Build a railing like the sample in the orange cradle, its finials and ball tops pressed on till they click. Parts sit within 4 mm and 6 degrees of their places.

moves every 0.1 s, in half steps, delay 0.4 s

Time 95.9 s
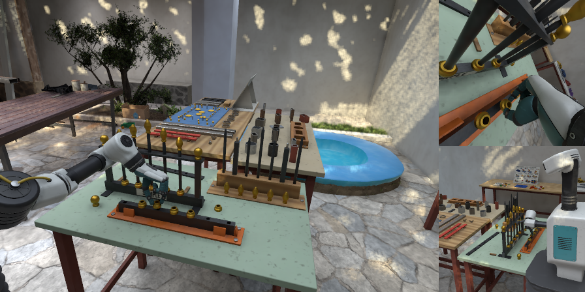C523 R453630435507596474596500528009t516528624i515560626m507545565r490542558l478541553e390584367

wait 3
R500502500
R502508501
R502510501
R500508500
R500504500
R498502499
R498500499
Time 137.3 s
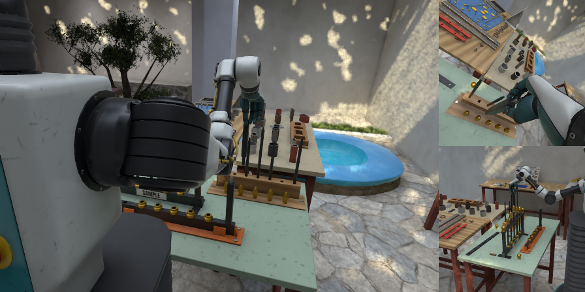C523 R530569479501600500534500594015t515533624i522562626m504563626r488555622l472558609e499570398

R601466473500512500500
R603464469501510498500
R601464467501510498500
R593464466501508498500
R584466467500508500500
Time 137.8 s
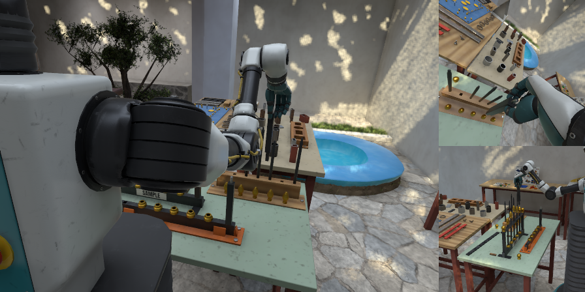C523 R552560471500600499543501590015t516533624i522562626m504563626r488555622l472558609e514565397

R570470470
R556474474501504498500
R539480480501504498500
R524484487
R512490491
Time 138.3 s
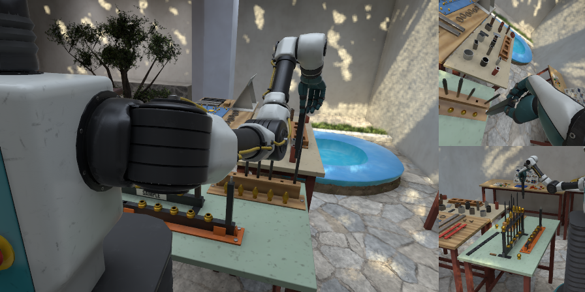C523 R577552463500600499550501587015t516533624i522562626m504563626r488555622l472558609e528555393

hold
hold
R497494497
hold
hold
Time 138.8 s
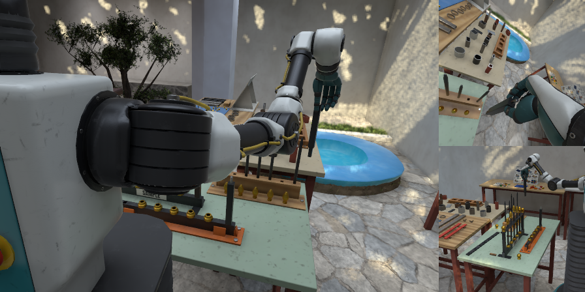C523 R585550460500600499552501586015t516533624i522562626m504563626r488555622l472558609e533550391

B500503499
B500509496
B500516493
B500523491
B500530488
R494494498 B500536485
B500542482
B499547481
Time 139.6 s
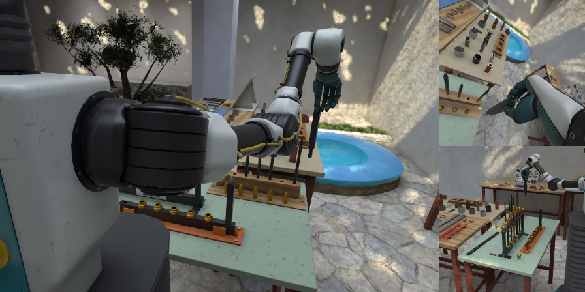C523 R584550458500600499553501585015t516533624i522562626m504563626r488555622l472558609e531550390

B500553478
B500558477
B500562475
B500567473
B501569471
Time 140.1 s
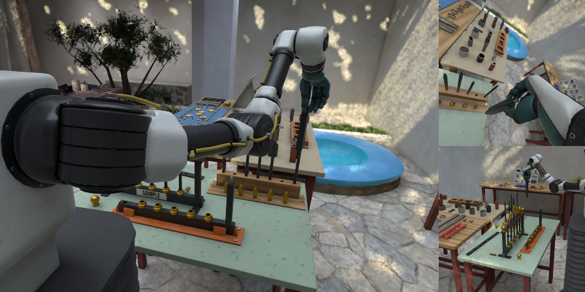C523 R572550453500600499557501582015t516533624i522562626m504563626r488555622l472558609e515550387

B501572470
B501574469
B501577468
B501578468
B501578468
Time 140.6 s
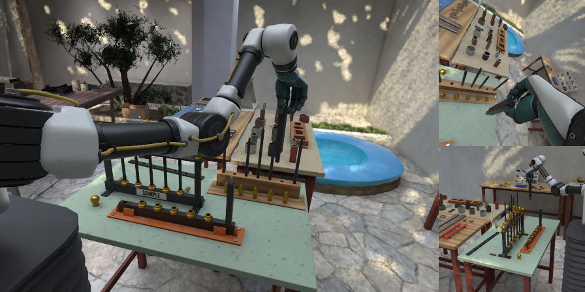C523 R550549445500600499564500576015t516533624i522562626m504563626r488555622l472558609e489550385

B501577468
B501577468
B500576469
B500574470
Rt503520493m500491496 B500570471
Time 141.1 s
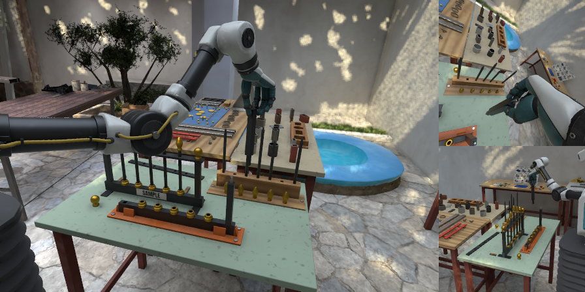C523 R525549437500600499573500569015t516533624i522562626m504563626r488555622l472558609e457550385

B501567472
B501563474
B500559475
B500555477
B500550480
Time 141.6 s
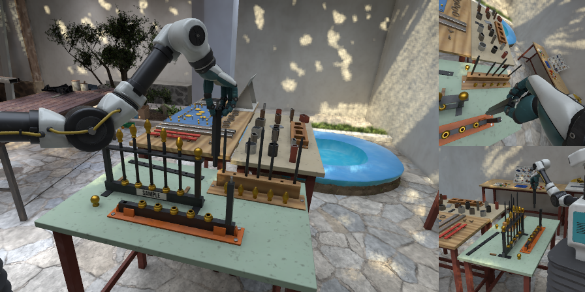C523 R499549433500600499580500560015t516533624i522562626m504563626r488555622l472558609e425550388

B500544482
B500538484
B500532487
B500525490
B500518492
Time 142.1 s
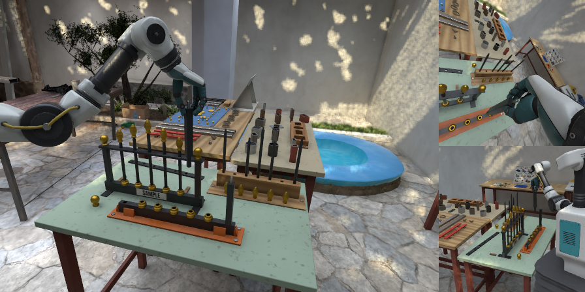C523 R479549432500600499585500553015t516533624i522562626m504562625r488555622l472558609e402550393

B500512495
hold
B502504497
B508507492
B515514486
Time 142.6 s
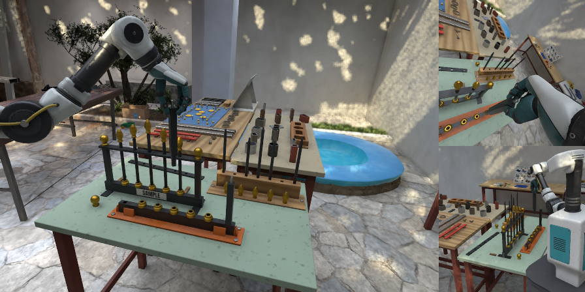C523 R468549432500600499587500549015t516533624i522562626m504562625r488555622l472558609e390550396

B521520481
B526526476
B532530471
B537535466
B542538462
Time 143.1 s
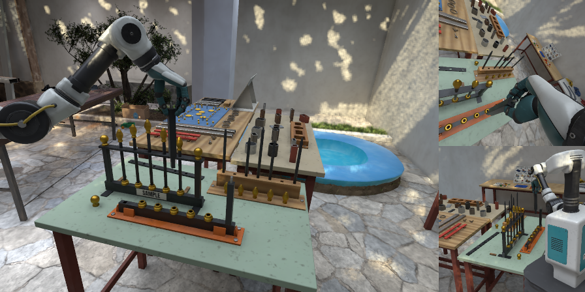C523 R468550430500600500588500547015t516533624i522562626m504562625r488555622l472558609e388550399

Rt501521493i498484494 B545542458
B548544456
B549545455
B551546454
B552547453
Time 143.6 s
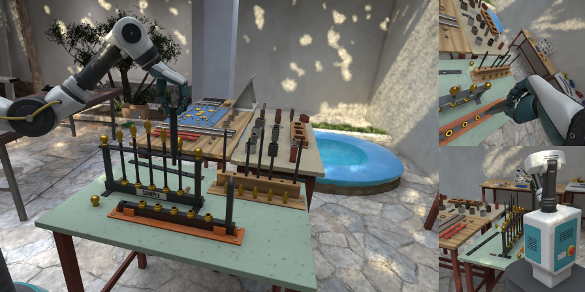C523 R469550433500600499593500537015t516533624i522562626m504562625r488555622l472558609e387550410

B551546454
B549545455
B547543457
B544541460
B540537464
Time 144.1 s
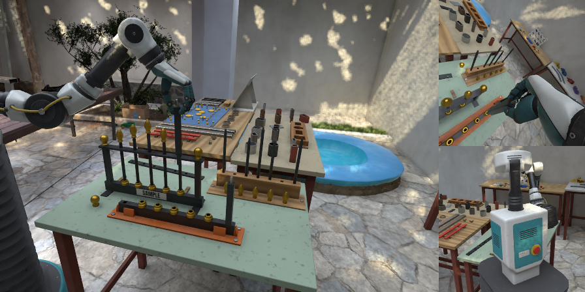C523 R472549436500600499598500522015t515532625i520562626m504562625r488555622l472558609e387550425

B535533468
B530528472
B525524477
B519518482
B512512488
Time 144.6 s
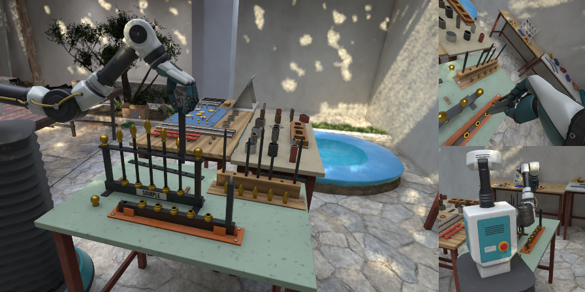C523 R475550438500600499600501507015t515532625i520562626m504562625r488555622l472558609e389550440

B506506494
hold
Rt500521493i501485495
hold
hold
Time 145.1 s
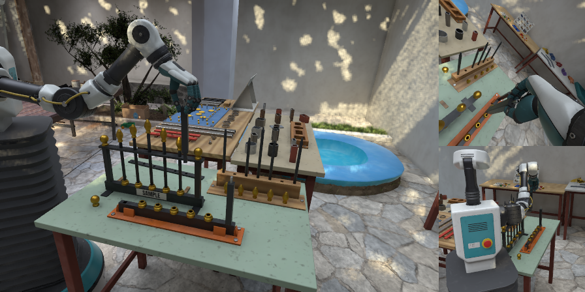C523 R477550438499600499600501500015t515532625i520562626m504562625r488555622l472558609e391550446

hold
Rt502522492
hold
hold
hold
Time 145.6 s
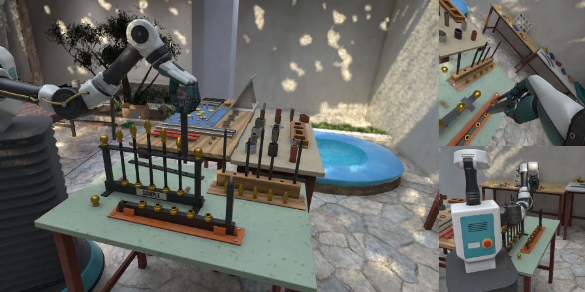C523 R476550438500600499600500499015t514532625i521561626m504562625r488555622l472558609e391550447

hold
R490498503
R484504503
R474514501500502500500
R461522501500504500500
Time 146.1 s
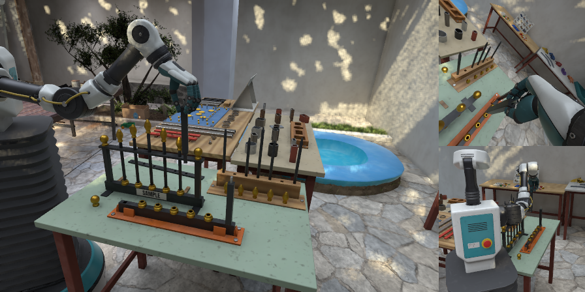C523 R477550438500600499600500499015t514532625i522561626m504562625r488555622l472558609e391550447

R446532502500508500500t503522492
R433538503500508500500
R420546505502510501500
R411550504502512501500
R406552506501512503500
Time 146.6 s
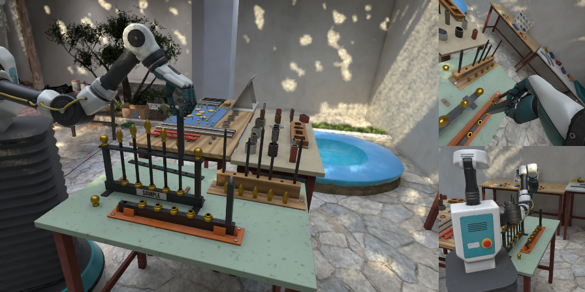C523 R472553438500600499600500498015t514532625i522561626m504562625r488555622l472558609e389557444

R404552508499512502500
R403554509501514503500
R406556508502514501500
R412556508502512501500
R418554509501510503500
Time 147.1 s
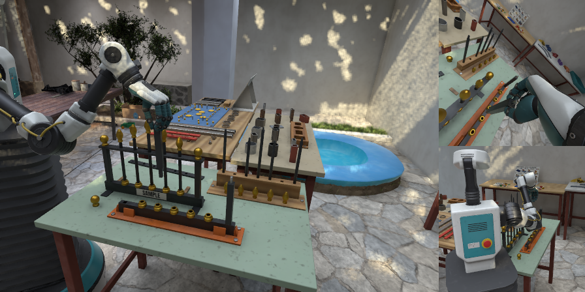C523 R453565439500600500599500489015t515532625i522561626m504562625r488555622l472558609e377576429

R430548511501508503500
R445542510502506501500t504522492
R462534510
R474528508499502502500
R487518508
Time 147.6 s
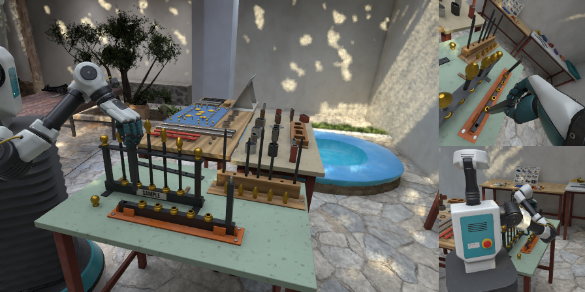C523 R431580441500600500598500479015t515532625i522561626m504562625r488555622l472558609e357581405

R494510506
R498502506500500500500
R499500504
hold
hold
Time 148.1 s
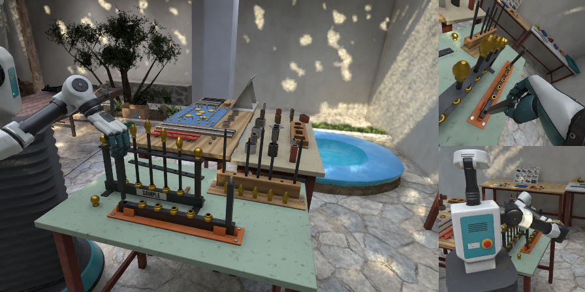C523 R421590442500600500597500475015t516532625i522561626m504562625r488555622l472558609e348575394

hold
hold
hold
hold
hold
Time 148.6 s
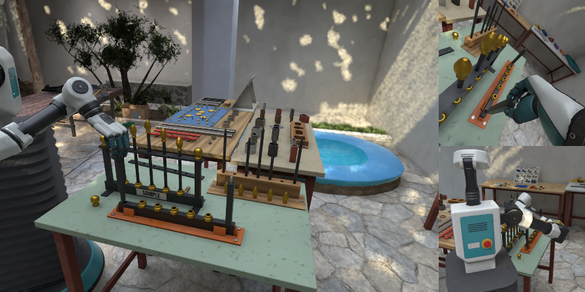C523 R421591442499600500597501475015t516532625i522561626m504562625r488555622l472558609e347574393

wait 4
R501500504
R502502507
R502504507
R502504507
R501504504
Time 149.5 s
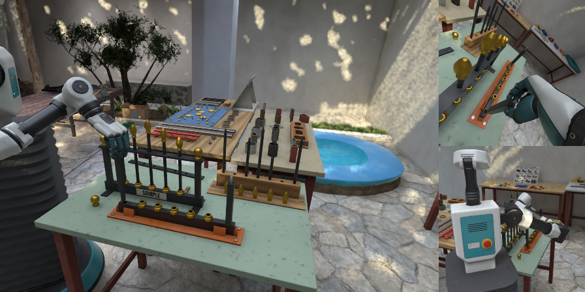C523 R421591442499600500597501475015t516532625i522561626m504562625r488555622l472558609e347574393

R500504506
R500506506
R501506504
R499508504
R499506504
